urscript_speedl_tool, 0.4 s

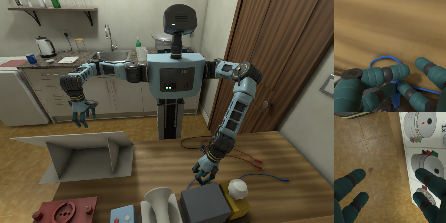R -419 526 600, -1 100 0, -9 0 -100, 64, tips 19 -40 131, 19 40 131, -19 40 131, -19 -39 131. L 153 650 352, -32 94 -15, 91 34 22, 11, tips 19 40 131, 19 13 111, -19 0 125, -19 17 131. Base. Camera 697, 1 61 79, 100 -2 0

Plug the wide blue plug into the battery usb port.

speedl(in_tool([0.000, 0.000, 0.000, 0.00, 0.00, 0.00]), a=5) # right
rq_move(109) # right
set_thumb([0.000, 0.000, 0.000]) # right
set_index([0.000, 0.000, 0.000]) # right
set_middle([0.000, 0.000, 0.000]) # right
set_ring([0.000, 0.000, 0.000]) # right
speedl(in_tool([0.000, -0.001, 0.004, -0.52, -0.01, 0.05]), a=5) # left
rq_move(232) # left
set_thumb([0.000, 0.000, 0.000]) # left
set_index([0.000, 0.000, 0.000]) # left
set_middle([0.000, 0.000, 0.000]) # left
set_ring([0.000, 0.000, 0.000]) # left
set_base([0.000, 0.000, 0.000])
